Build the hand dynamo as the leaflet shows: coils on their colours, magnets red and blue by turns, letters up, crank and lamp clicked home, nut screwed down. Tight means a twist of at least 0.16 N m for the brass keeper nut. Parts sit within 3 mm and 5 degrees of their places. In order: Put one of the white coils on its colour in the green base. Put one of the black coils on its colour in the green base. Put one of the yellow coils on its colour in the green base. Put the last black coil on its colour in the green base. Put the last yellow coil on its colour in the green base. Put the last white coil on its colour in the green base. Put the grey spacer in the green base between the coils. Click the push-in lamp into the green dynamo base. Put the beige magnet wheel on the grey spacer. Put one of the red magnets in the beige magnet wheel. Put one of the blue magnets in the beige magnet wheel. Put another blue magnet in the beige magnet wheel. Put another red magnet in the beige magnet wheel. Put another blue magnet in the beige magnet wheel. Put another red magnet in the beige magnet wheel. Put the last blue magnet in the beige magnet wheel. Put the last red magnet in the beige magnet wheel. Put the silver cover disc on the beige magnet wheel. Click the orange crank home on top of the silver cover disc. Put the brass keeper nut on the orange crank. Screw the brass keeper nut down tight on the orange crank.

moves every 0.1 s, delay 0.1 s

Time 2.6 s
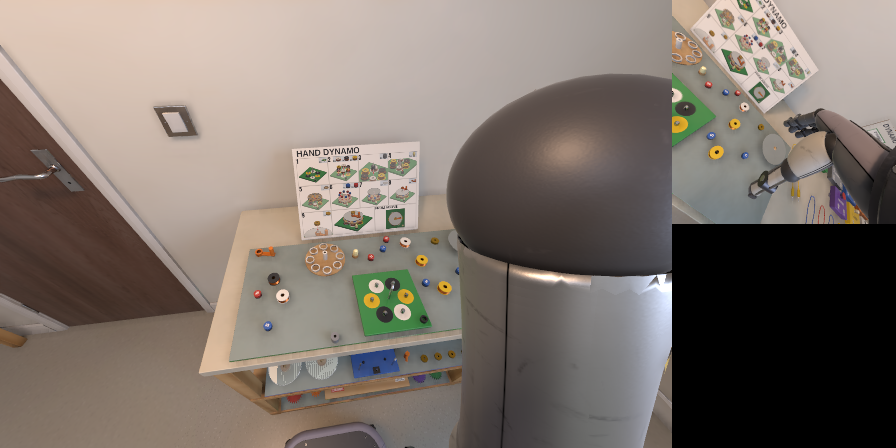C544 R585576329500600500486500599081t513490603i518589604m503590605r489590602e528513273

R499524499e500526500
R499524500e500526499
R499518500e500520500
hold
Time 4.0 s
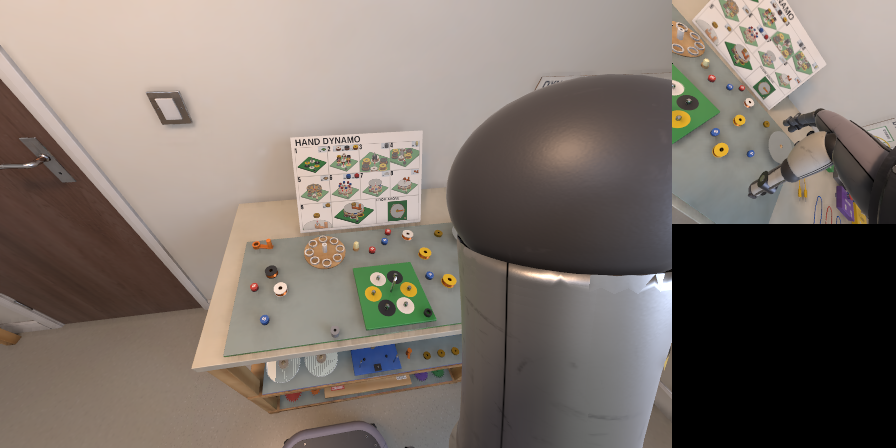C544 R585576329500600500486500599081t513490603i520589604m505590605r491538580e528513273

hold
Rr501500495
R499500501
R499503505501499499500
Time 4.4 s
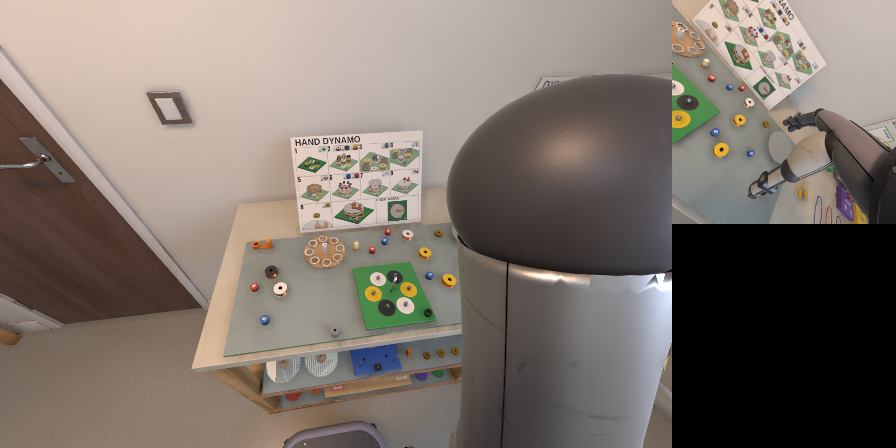C544 R585576329500600500486500599081t513489603i520589604m505590605r492533558e528513273

R500509513502497497500r500500499e507501504
R500518525504494495500e514502507
R500526537506491493500e521503510
R498535548509490491500e528505514
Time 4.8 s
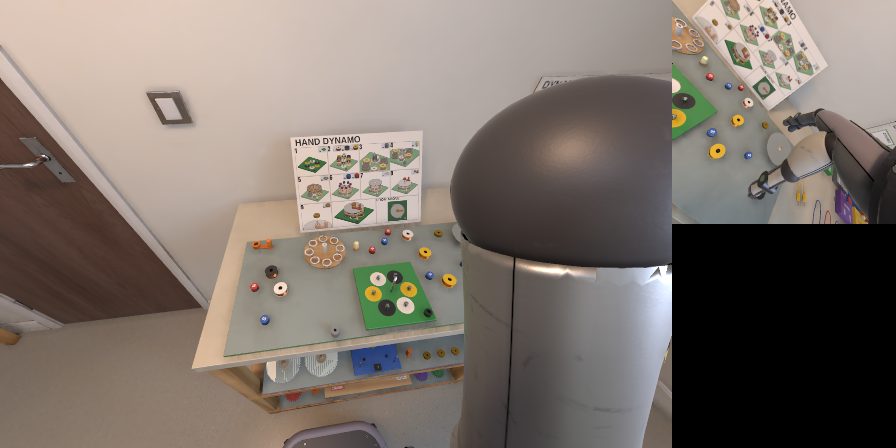C544 R586578332502600502484499599081t513489603i520589604m505590605r492533556e530514274

R495541556511489490500e533507517
R490546562512490490500e539510518
R484548565513492490500e543513519
R478548565513495491500e547517518
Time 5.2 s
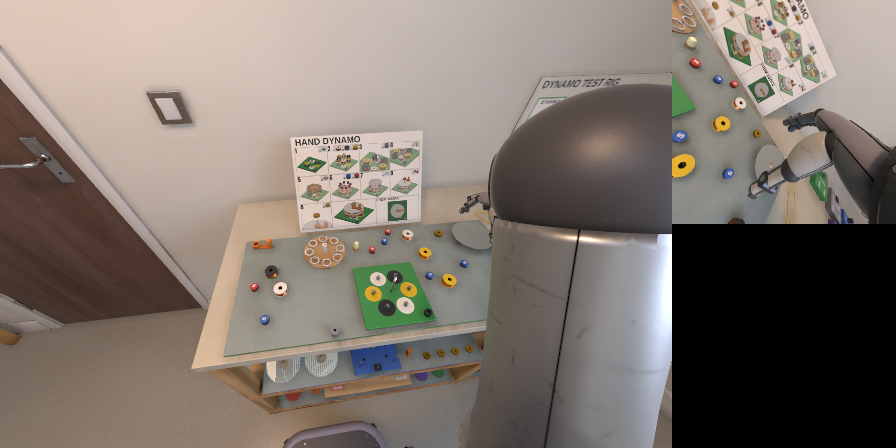C544 R585590349511599512472491596081t513489603i520589604m505590605r492533556e539516279

R473544562511499492500e549520517
R470538555508502494500e551523514
R469531546504505496500e552525511
R469523536500506499500e552527508
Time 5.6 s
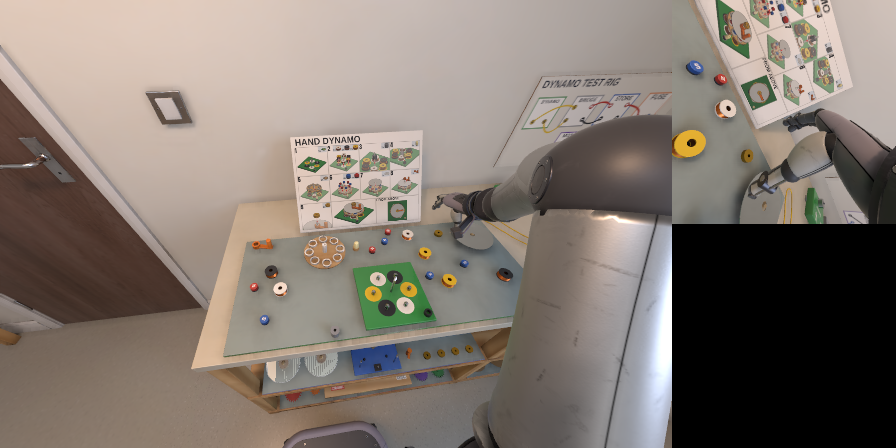C544 R578605369519595524467483593081t513489603i520589604m505590605r492533556e554522285

R470515525495507503500e549529505
R472507516491505506500e545529502
R475501507488503509500
R478494500487500510500
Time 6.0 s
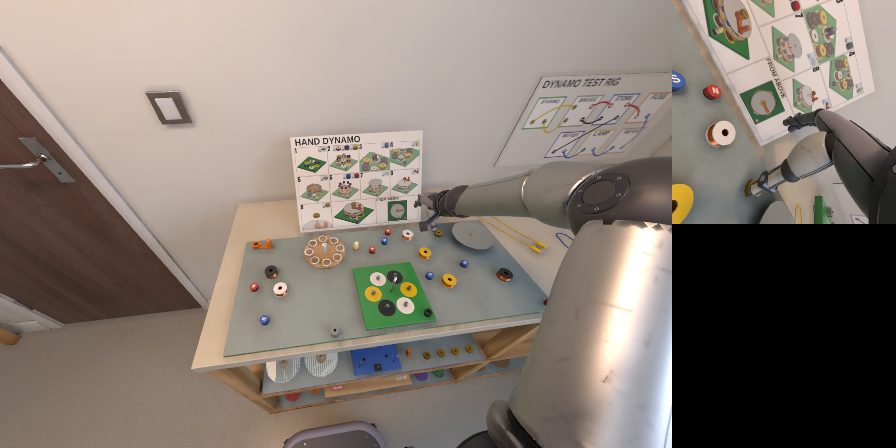C544 R569612379520596520474485595081t513489603i520589604m505590605r492533556e569530287

R482489496487498511500
R485486493489496511500
R488485492491495511500
R491486493493495509500
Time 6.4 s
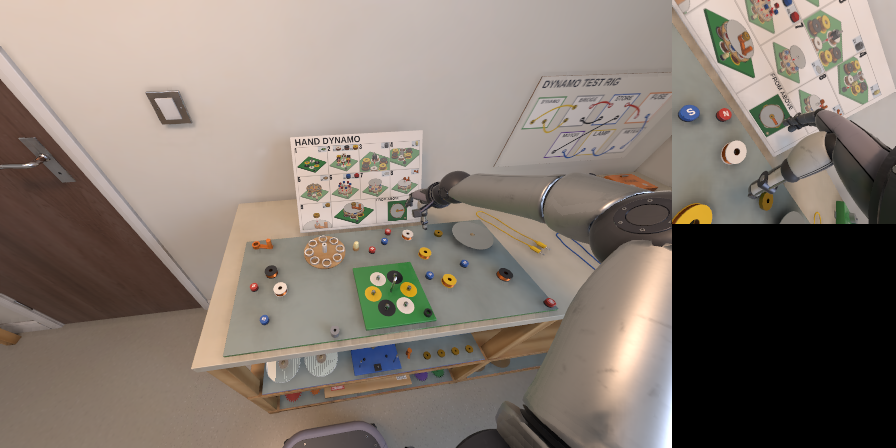C544 R562610378509599506474496597081t513489603i520589604m505590605r492533556e580538287

R495490494496497507500
R497494496498498504500
hold
hold
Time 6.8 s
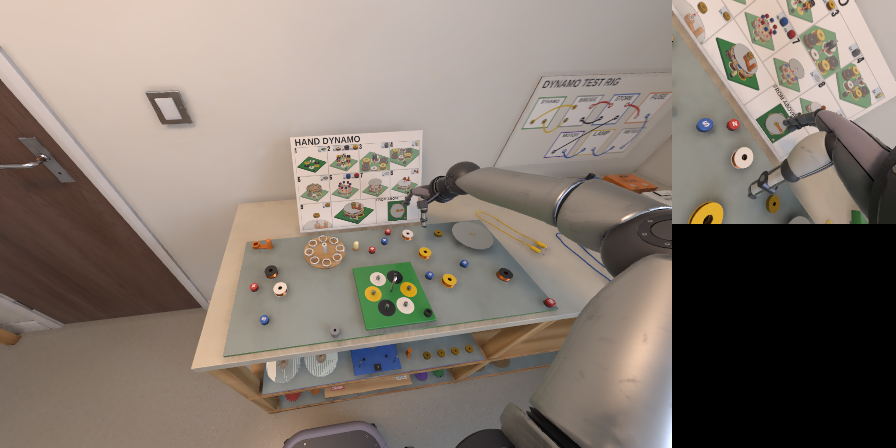C544 R560607376500600500471500596081t513489603i520589604m505590605r492533556e584541285

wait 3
R499498499
hold
R498498499
hold
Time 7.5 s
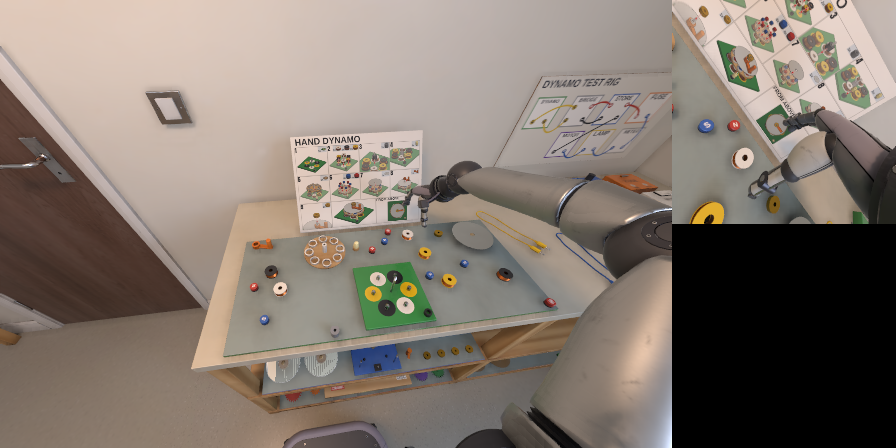C544 R560606376500600500470500595081t513489603i520589604m505590605r492533556e584541285

hold
R499499499
hold
Rt500502501i500496501m500498500
R499505499t500510501i500487501m500489500
R499514499t500511501i500486501m500488500
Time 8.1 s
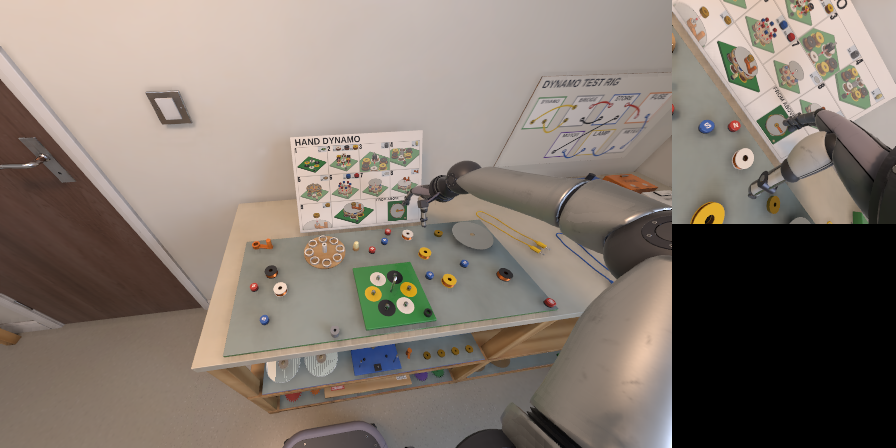C544 R559606376500600500470500595081t513490603i520588605m505589605r492533556e584541285

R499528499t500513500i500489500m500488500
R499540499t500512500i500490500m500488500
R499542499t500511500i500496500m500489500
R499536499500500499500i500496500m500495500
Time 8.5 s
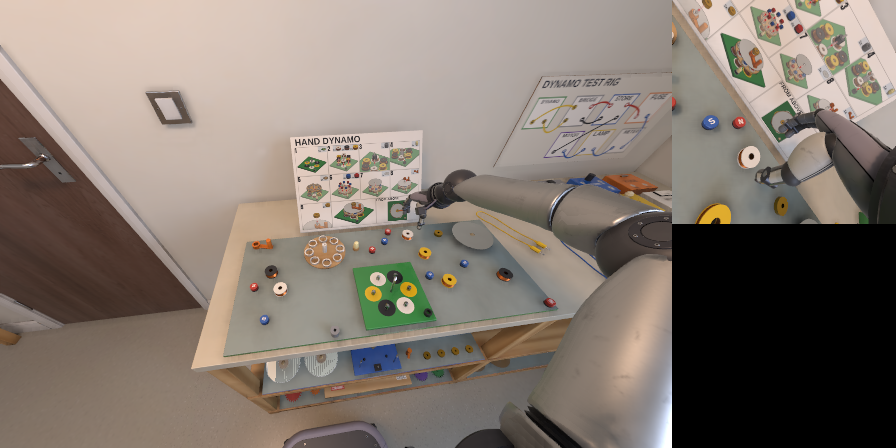C544 R559613376500600500470500595056t513505604i520572606m505574605r492533556e584543287

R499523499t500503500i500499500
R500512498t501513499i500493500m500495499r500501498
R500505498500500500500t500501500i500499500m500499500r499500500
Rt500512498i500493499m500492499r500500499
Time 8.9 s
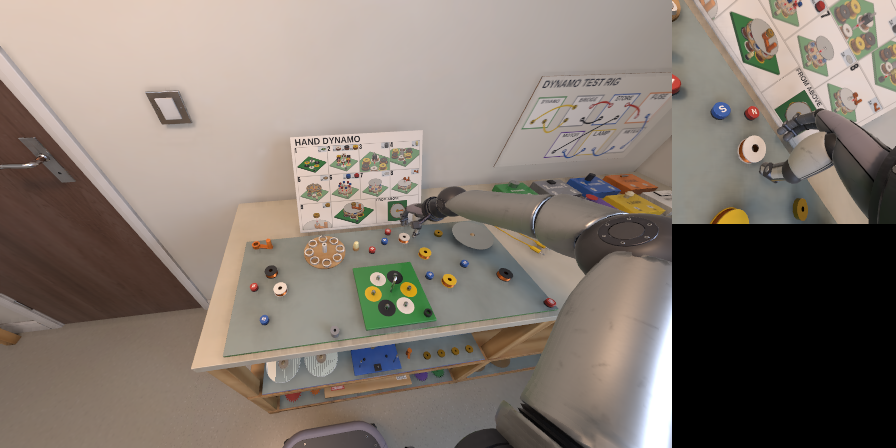C544 R559623376500600500470500595042t513513604i520568606m505568605r492534555e583546289

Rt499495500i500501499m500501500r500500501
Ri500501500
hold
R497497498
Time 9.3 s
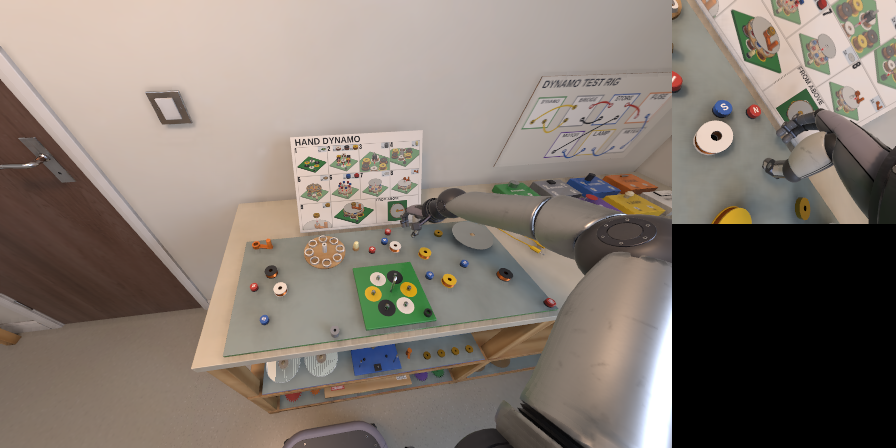C544 R559623376500600500470500595037t512516604i520565605m505565605r492534555e583546289

R494494494500499500500
R487492487500497500500e502492494
R477494477500496500500e501485490
R472497472500495500500e497481490
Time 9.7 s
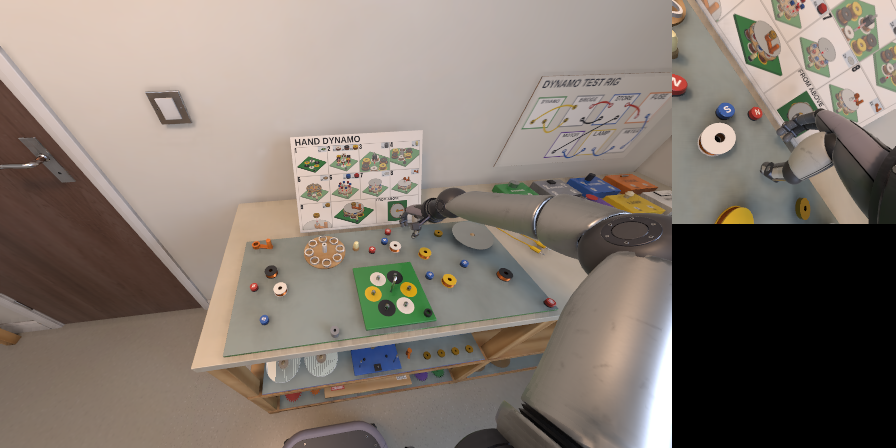C544 R558622374500600500469500595042t512513604i520566605m505567605r492534556e583545288

R473502473500495500500
R480505480500496500500
R488504488
hold
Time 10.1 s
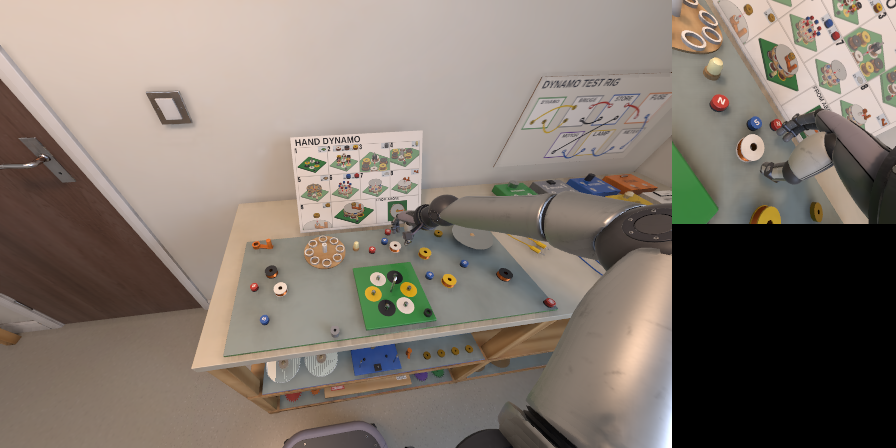C544 R550622367500600500464500593042t512512604i520566605m505567605r492534556e582540286

hold
hold
hold
R498497498500505500500
R496495497500512500500
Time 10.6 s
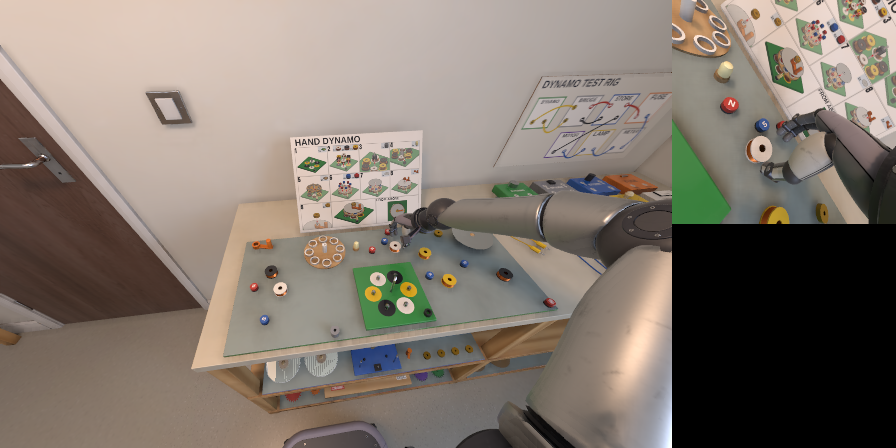C544 R549623365500600500464500593042t512512604i520566605m505567605r492534556e581539286

R494495495500522500500
R493497494500530500500
R494500494500530500500
R496502495501526499500
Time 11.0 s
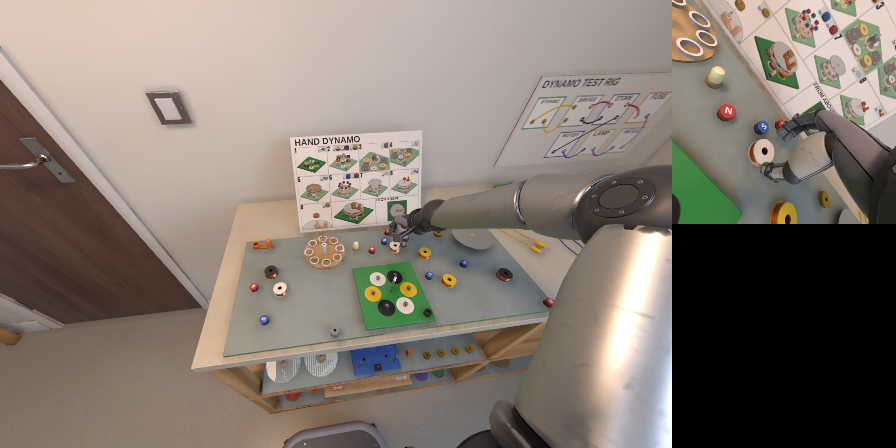C544 R547622364500600499481500598042t512512604i520566605m505567605r492534556e566529288

R498502497501516499500
hold
R499500499500503500500
hold
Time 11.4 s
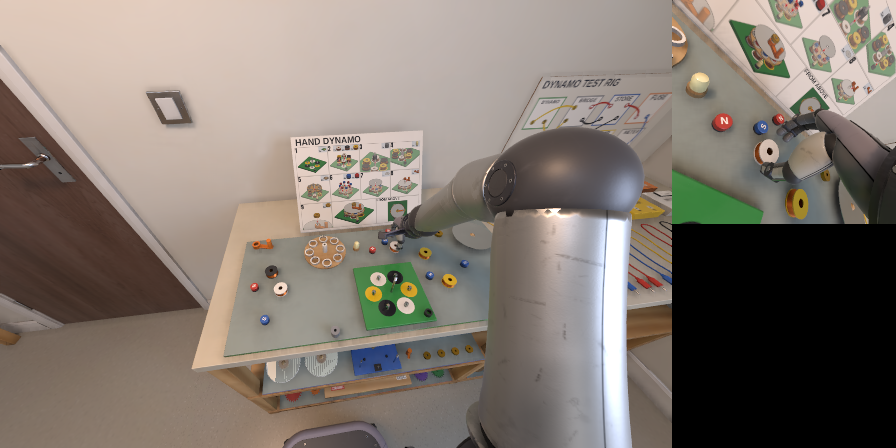C544 R547623363500600500504500600042t512512604i520566605m505567605r492534556e546524290

hold
hold
R500505499
R500511499t500502500i500498500m500497500
R500513500t501505500m500498500r500500499
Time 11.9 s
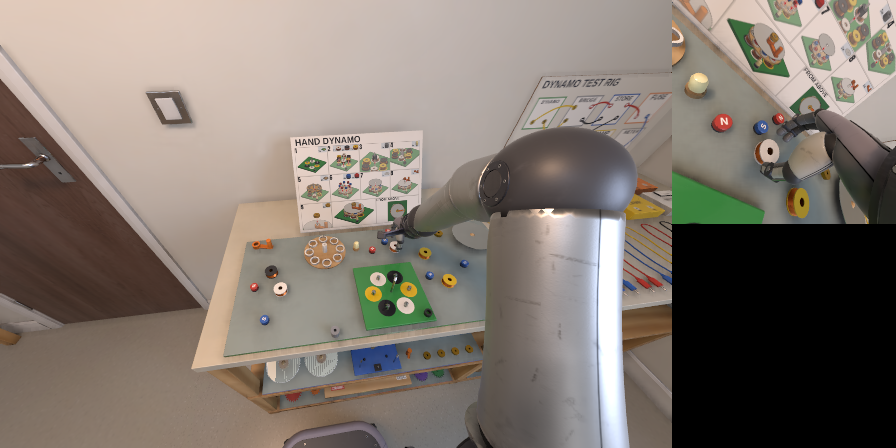C544 R547623363500600500505500600042t512512604i520566605m505567605r492534556e545525290

R499511500t500504500i500497500m500498500r500499500
R499506500t500504500i500495500m500496500r500499500
Rt500504500i500495500r500500501
Ri500495500m500496500
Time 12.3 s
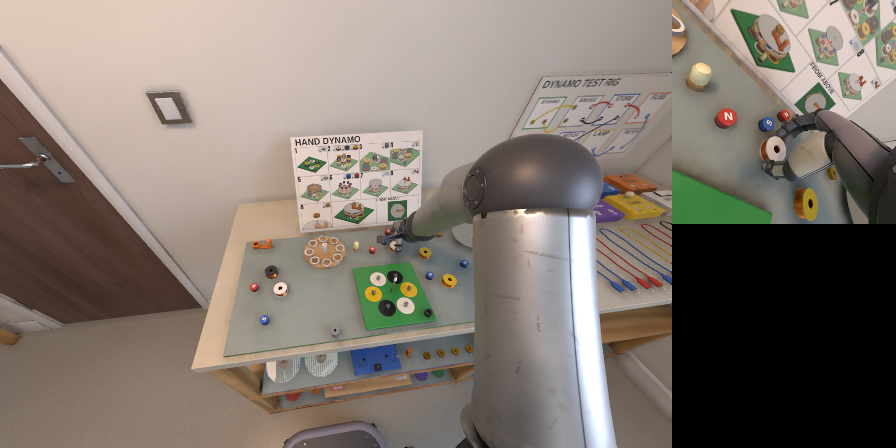C544 R547627363500600500504500600035t512516604i520563605m505564605r492533555e543527292

Rt500499500i500494500m500496500
Ri500499500m500496500
Rt500503499i500498499m501500500r500500499
Rt501510499i500498499m500500499r500500498
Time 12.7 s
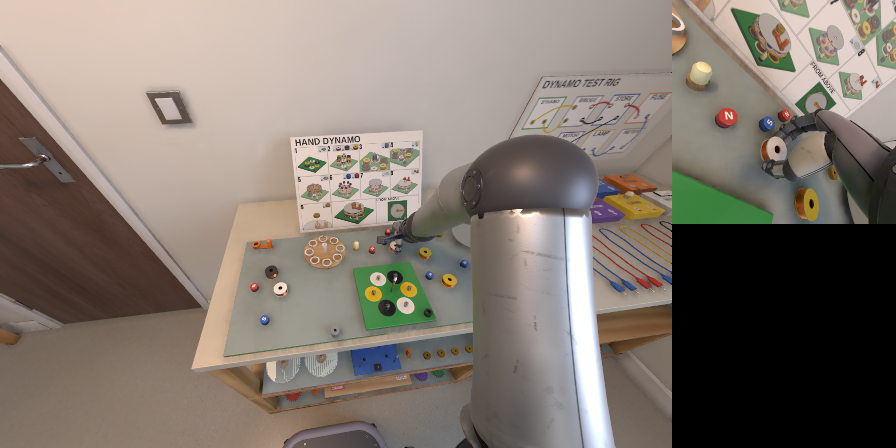C544 R547627363500600500504500600031t512516604i520559606m505559605r492534556e543527292

Rr500500497
Ri499496500m500498500
Ri499495499m500497500r500500498e491501501
Rr500500498e485501501
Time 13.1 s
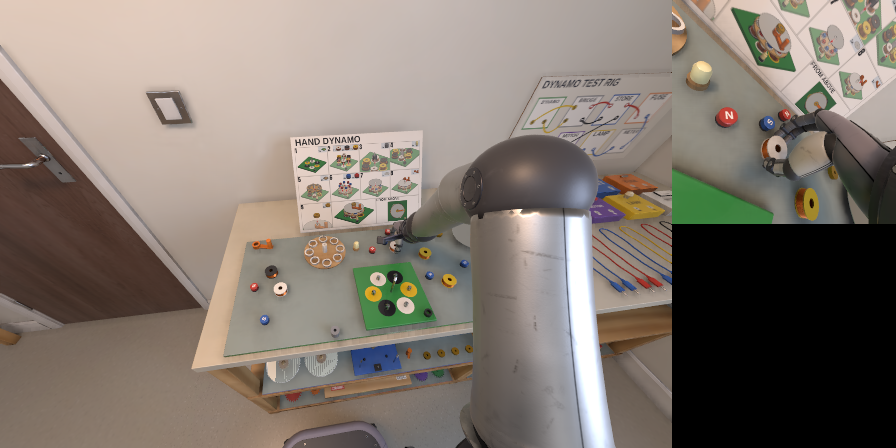C544 R547627363500600500505500600029t513519604i520560606m505561605r492534553e543527292

Rr500500498e478503502
Rm500497499r500500498e473504502
R499500499t501508498r500500498e466507503
Rr500500498e458511503
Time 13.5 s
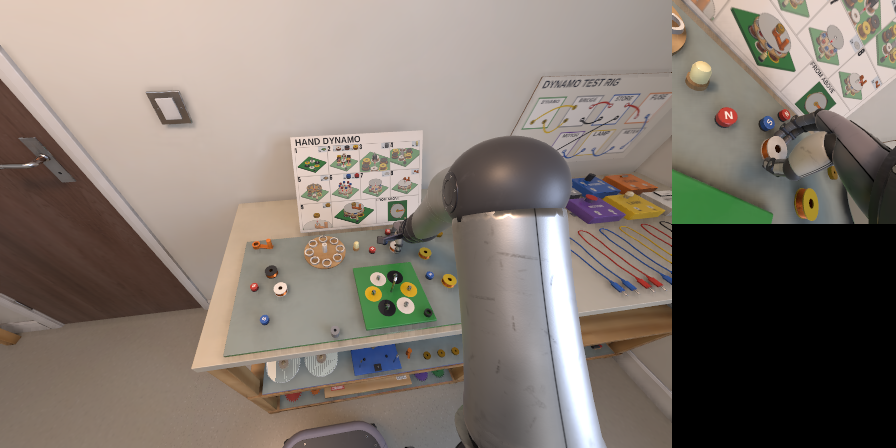C544 R547627363500600500504500600029t513519605i520559605m505560605r492534551e538527293

R499499499r500500498e453515502
R499493499e468507498
R500484498500499500500e486496493
R502469493500496500500r500501499e502481484
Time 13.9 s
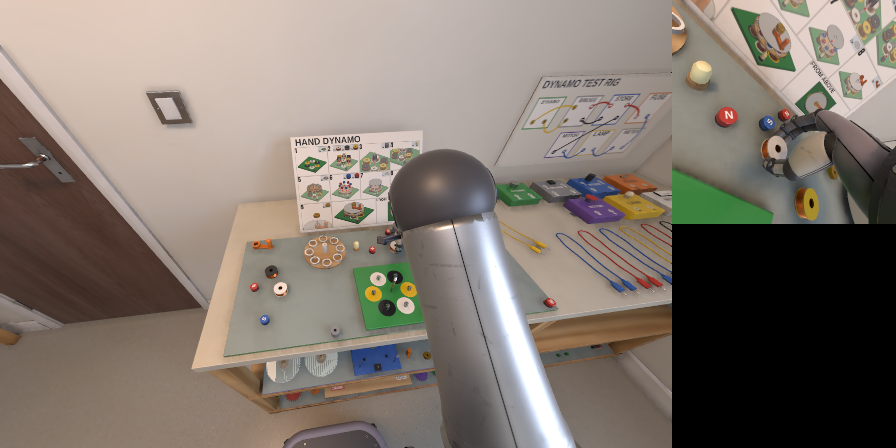C544 R547627363500600500504500600029t513519604i520559605m505560605r492534549e525531293

R506456486500491500500
R509448475500483500500
R511446466500476500500
R510450456500468500500r500501499
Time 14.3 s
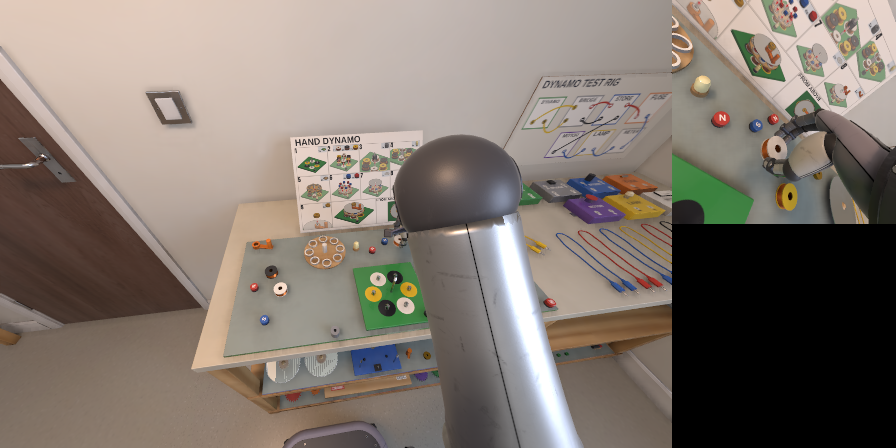C544 R549616360500600500497500600029t513519604i520559605m505560605r492535548e526524287

R509456448500463500500
R505466443500459500500
R500475440500457500500
R494487440499456500500e512486475
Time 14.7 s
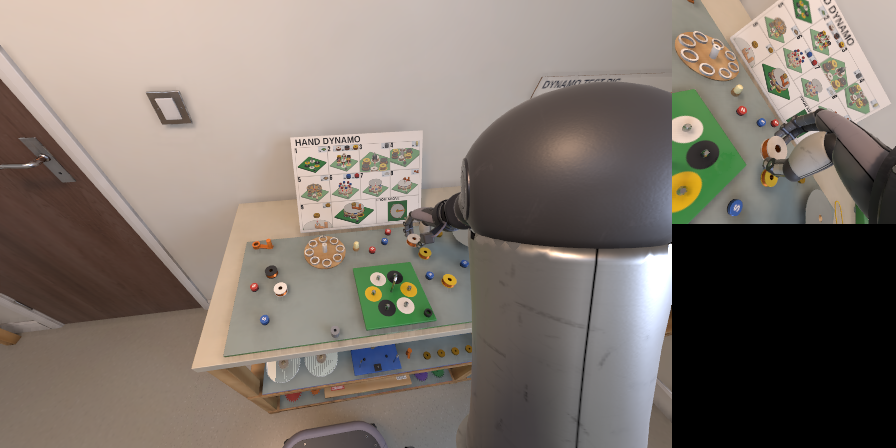C544 R552602346500600500461500592029t513519604i520559605m505560605r492536547e532514275

R489499441499455500500e501493486
R484515445499458500500e500499497
R481531450500462500500e500504509
R482544461500470500500e502511522
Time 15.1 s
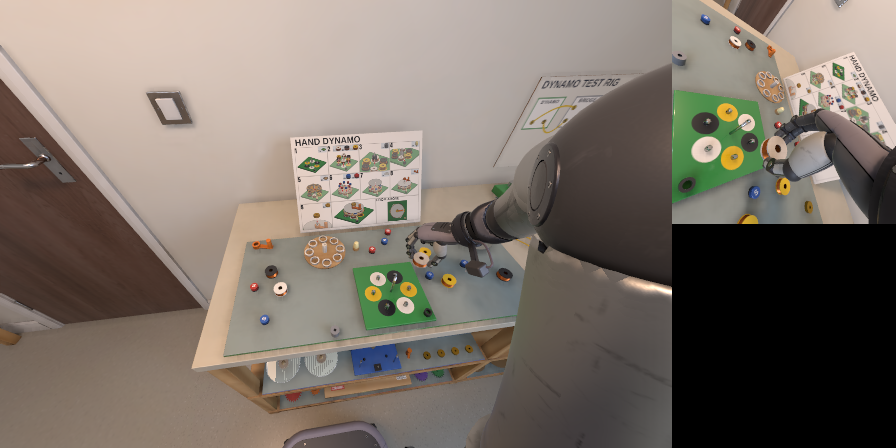C544 R550600327501600500424500564029t513519604i520559605m505560605r492536547e535510269

R486551472500478501500e507515530
R490547484499487500500e511516530
R494537492e513514524
R497523496e509509515
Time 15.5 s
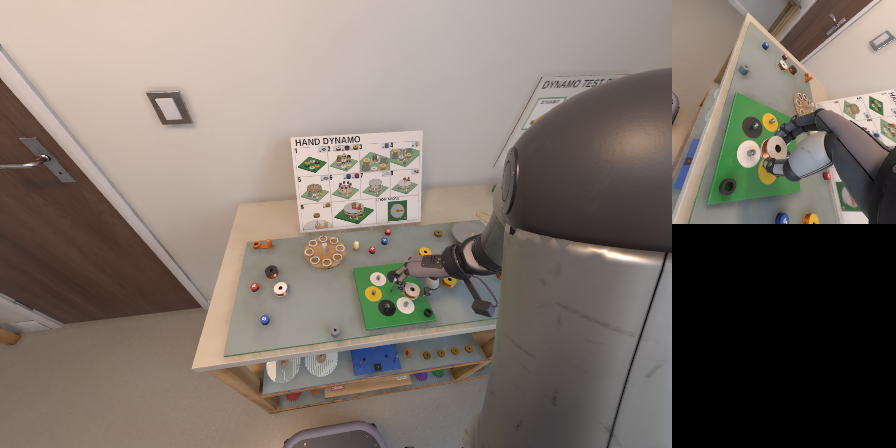C544 R545614317500600500409500541029t513519604i520559605m505560605r492536547e537514276

R499511498500499500500e505505508
hold
hold
hold
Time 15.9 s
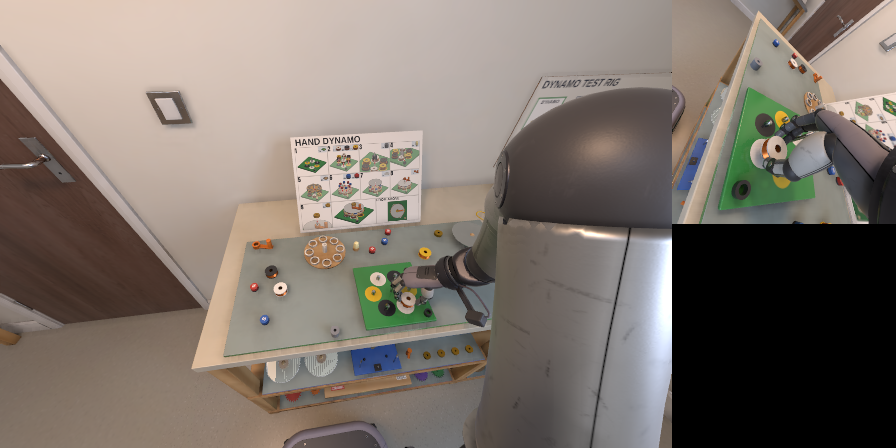C544 R545620316500600500408500538029t513519604i520559605m505560605r492536547e539516280

hold
R499500499
R499501499
R499504499
R499505500
R499507500
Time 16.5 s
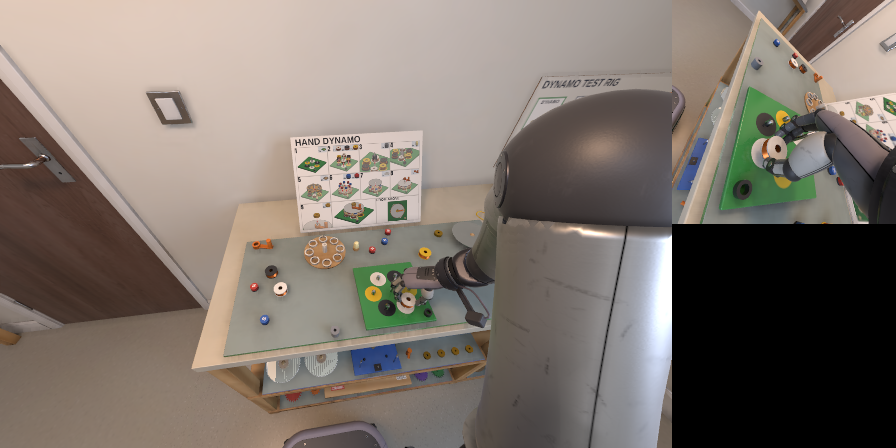C544 R545621316500600500408500538029t513519604i520559605m505560605r492536547e540516280

R499507500
R499507499
R499507499t501507499
R499505500t501503500i500498500m500498500
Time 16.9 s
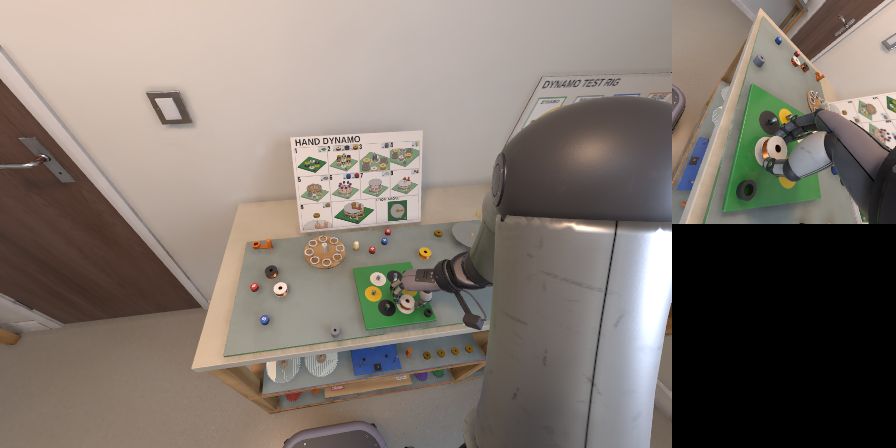C544 R545624316500600500408500538029t513519604i520559605m505560605r492536547e541517282

R499503500t500499500i500501500m500501500
Rt500498500i500502500m500502500
Rt500497500i500503500m500503500
Rt500497500i500504500m500504500
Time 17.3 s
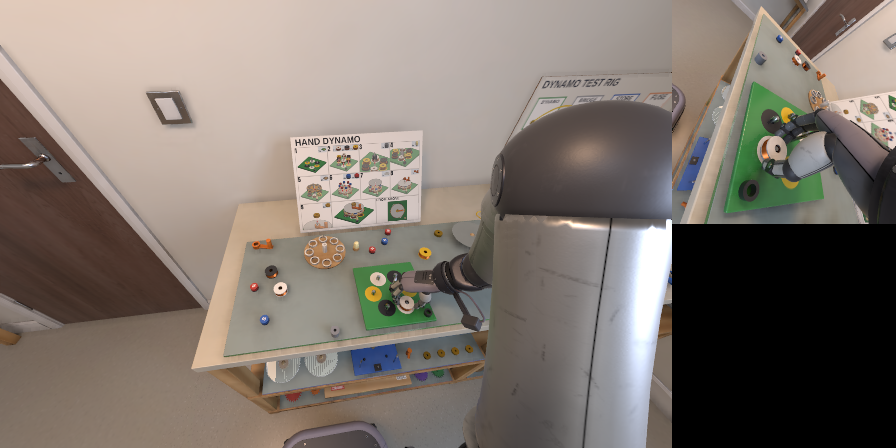C544 R545625316500600500408500538032t513517604i520561605m505562605r492536547e541518283

Ri500504500m500503500r500500501
Rr500499504
hold
Rr500499505
